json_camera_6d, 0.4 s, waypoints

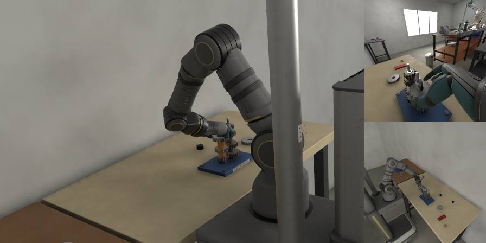R 121 45 1492, 20 38 90, 98 -4 -20, 35, tips 13 5 105, 13 67 105, 6 38 53. Base. Camera 624, -11 -94 -31
{"arm": {"position": [0.121, 0.045, 1.492], "rotation": [0.040, -0.924, 0.379, 0.980, -0.038, -0.196], "gripper": 0.035, "thumb": [0.013, 0.005, 0.105], "index": [0.013, 0.067, 0.105], "middle": [0.006, 0.038, 0.053]}, "base": [0.000, 0.000, 0.000]}

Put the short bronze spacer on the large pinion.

{"arm": {"position": [0.150, -0.044, 1.508], "rotation": [0.034, -0.920, 0.390, 0.979, -0.048, -0.198], "gripper": 0.043, "thumb": [0.013, 0.002, 0.105], "index": [0.013, 0.076, 0.105], "middle": [0.006, 0.038, 0.058]}, "base": [0.000, 0.000, 0.000]}
